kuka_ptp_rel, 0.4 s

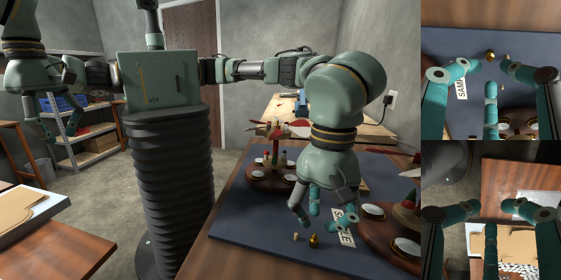R joints 118 60 -96 130 -107 117 -83, 351 -269 242, 0 0 -100, 41 -91 0, 31, tips 0 -23 146, 20 12 147, -20 12 146. L joints 89 24 -94 61 -121 104 -94, 629 191 81, -1 0 -100, -14 -99 0, 28, tips 0 22 147, 19 -11 147, -19 -11 147. Torso joints 343. Base. Camera 832 -74 352, -89 29 -35, 33 94 -6

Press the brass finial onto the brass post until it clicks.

R: PTP_REL {A1 -0.04, A2 -0.01, A3 -0.05, A4 -0.10, A5 -0.04, A6 -0.02, A7 -0.09}
R: GRIP(30.4)
L: PTP_REL {A1 -0.16, A2 -0.08, A3 -0.10, A4 0.12, A5 -0.14, A6 -0.34, A7 0.57}
L: GRIP(27.4)
